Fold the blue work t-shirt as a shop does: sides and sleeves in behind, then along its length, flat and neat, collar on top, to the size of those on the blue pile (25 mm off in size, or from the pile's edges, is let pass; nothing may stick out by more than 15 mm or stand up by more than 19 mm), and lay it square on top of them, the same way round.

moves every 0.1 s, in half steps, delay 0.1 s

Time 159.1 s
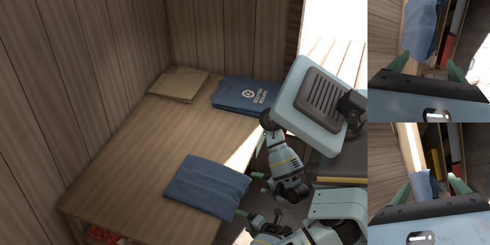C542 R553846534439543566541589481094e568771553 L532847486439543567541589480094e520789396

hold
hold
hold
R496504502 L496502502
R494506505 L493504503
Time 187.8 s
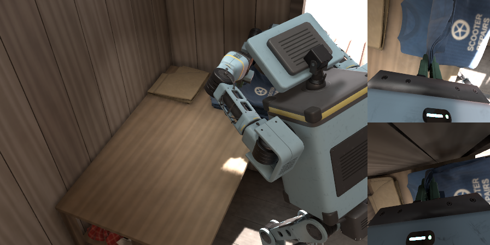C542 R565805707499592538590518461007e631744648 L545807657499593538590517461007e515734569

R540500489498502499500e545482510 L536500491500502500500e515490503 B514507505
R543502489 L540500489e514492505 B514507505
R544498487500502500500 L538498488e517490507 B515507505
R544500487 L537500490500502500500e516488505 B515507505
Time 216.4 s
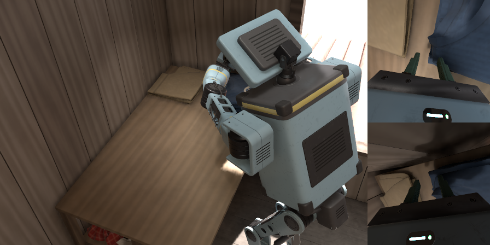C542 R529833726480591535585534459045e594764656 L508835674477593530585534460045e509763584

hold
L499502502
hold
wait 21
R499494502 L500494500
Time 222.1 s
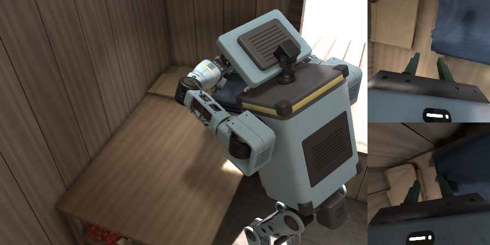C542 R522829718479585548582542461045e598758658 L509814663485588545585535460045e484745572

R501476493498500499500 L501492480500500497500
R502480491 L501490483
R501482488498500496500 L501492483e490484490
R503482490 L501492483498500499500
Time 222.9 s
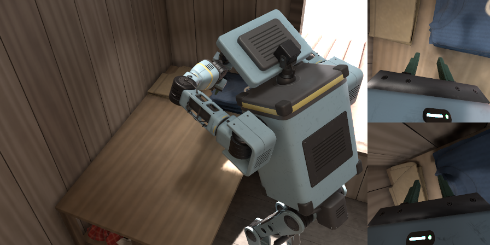C542 R523821714482586547583539461045e600752660 L509811655487589544586533460045e479740568

R503490487 L501496488
R501490488 L500496490
R503492492501500498500 L501496493498500499500
L501496496
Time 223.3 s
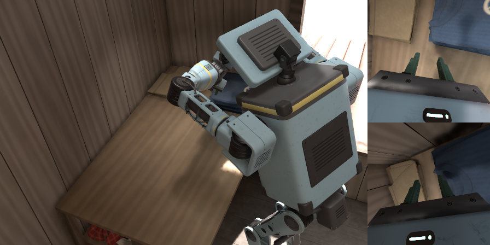C542 R523818712483587546584538460045e602750660 L509810653488589544586531460045e477739566

R501500498
hold
hold
R507494488497500498540 L506498489498500499540
R515490474495500493540 L510496477498500496540
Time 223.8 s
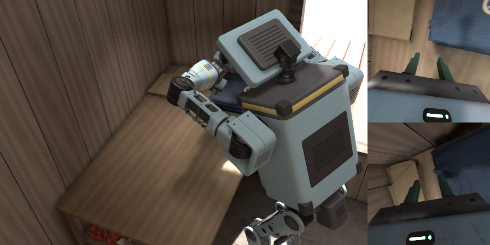C542 R524818711483587547584538460045e602749660 L509810653488589544586531460045e477739565

R522486466496502492540 L513492467498500493540
R524486460496502492540 L515492461496500492540
R526482457496500489529e516470502 L516492457496500492531
R530482452494500488500 L516492454495500491500
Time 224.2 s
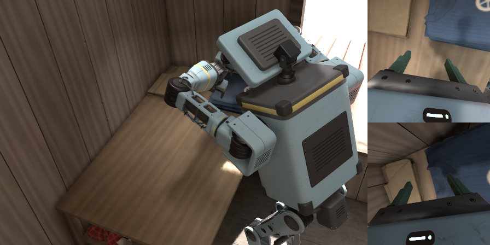C542 R528815704488589544585532459095e606746661 L512808646492590542587526459093e473738562

R533482449493500487500 L517490452495500491500e481484475
R535484446493500487500 L520490449495502491500
R535480446494500488500 L519488446495502491500
R535478443493502489500 L518486445495500491500
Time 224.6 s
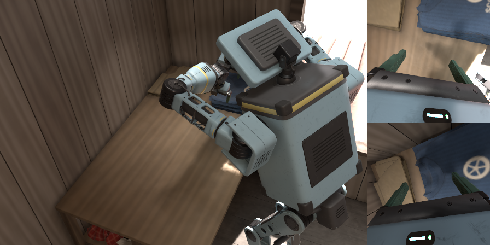C542 R534811694496591540588522458110e610740662 L516806636498592539589519458110e469735557

R536480442493502489500 L517488447495500491500
R534482440493500489500 L519488446495500491500
R535482443493500489500 L518488448496500492500
R533482445496500489500e510476497 L515486448496500492500e485488470
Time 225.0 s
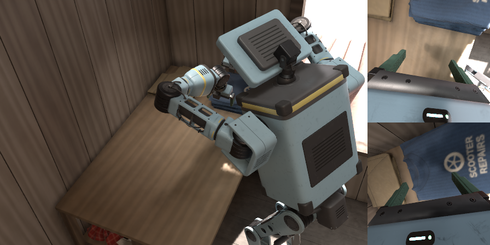C542 R542807681503593536589514457110e614735662 L520803624505593536590512457110e465734551

R531484448496500489500e507476495 L514488450496500492500e484486469
R530484450495500491500e510482497 L513488452496500492500
R529488454495502491500e507486498 L512490456495500493500
R525488459496502492500 L510490462495500493500
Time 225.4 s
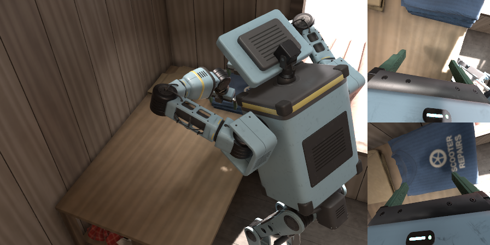C542 R549803670510594533590506457110e616731661 L523800614510594533590505457110e461732544

R521488463498500493500 L510492467497500495500
R519492469497500495500 L507494472498500496500
R511496483 L505496484
hold
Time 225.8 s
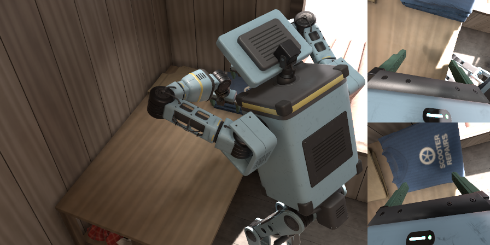C542 R553801661514594531590500457110e617728661 L525798606514594531590501457110e459731540

R500500500 L500500500498500499500
hold
hold
hold
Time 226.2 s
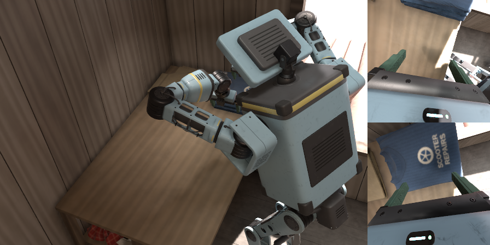C542 R554800661515594530590500457110e618728661 L525798606515594531590500457110e459731539

hold
R496494486497500500500 L493494489499500502500
R492486471496500502500 L485488478496500502500
R488480460495500503500 L479484468495500503500
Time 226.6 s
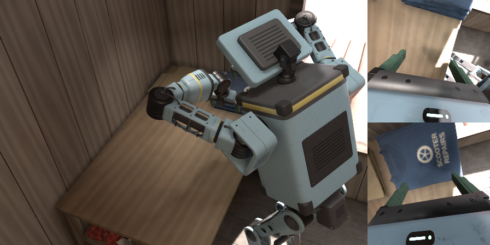C542 R553800659515595529590499457110e617728661 L524797604514594530590500457110e459731539

R486476453493500502500 L476480463493500502500
R485474448492500504500 L473478460492500504500
R485474445492500504500 L469478458492500504500
R485472445492500504500 L471476456492500504500e489482456
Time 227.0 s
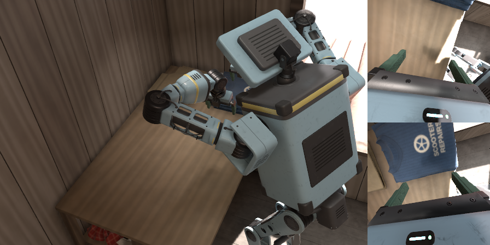C542 R550794649512596525590500457110e615726660 L518793596512596525590500457110e456729531

R485472445492500504500e488490496 L471476456490500503500e494482457
R485474448492500504500e486482489 L471478459492500504500e496490476
R487480452490500503500e486482489 L473482460492500504500e496494463
R487478459492500504500 L476482466492500504500
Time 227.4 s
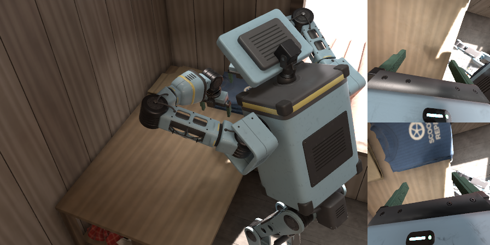C542 R547789637509598519590500457110e612723658 L512788587509598519590500457110e454726522

R490482467 L480484474
R495490481497500500500 L490492487496500502500
hold
L500500500
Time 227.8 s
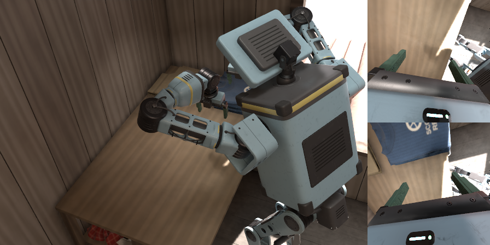C542 R546785631508598516590499457110e609720656 L509785583507598516590500457110e454725516

hold
hold
hold
hold
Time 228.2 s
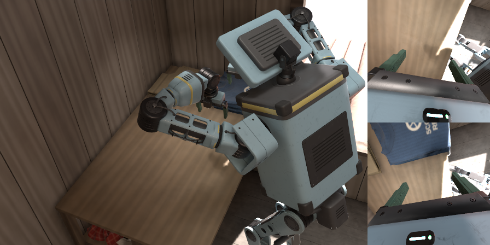C542 R546786631508598516590499457110e609720656 L509785582507599516590500457110e454725516

hold
hold
hold
hold
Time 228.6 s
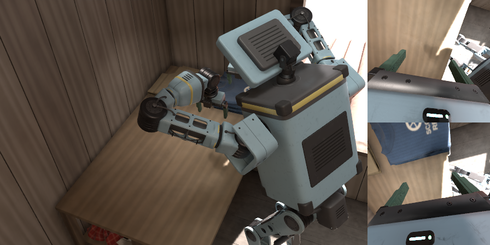C542 R546786632508598516590499457110e609721656 L509785583507599516590500457110e454725516

hold
hold
hold
hold
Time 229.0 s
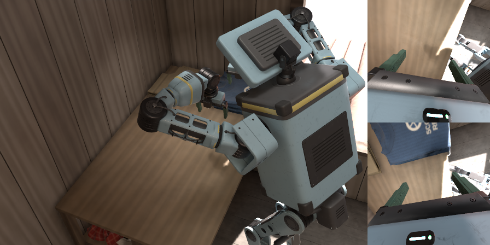C542 R546786631508598516590499457110e609721656 L509785583507599516590500457110e454725516

done
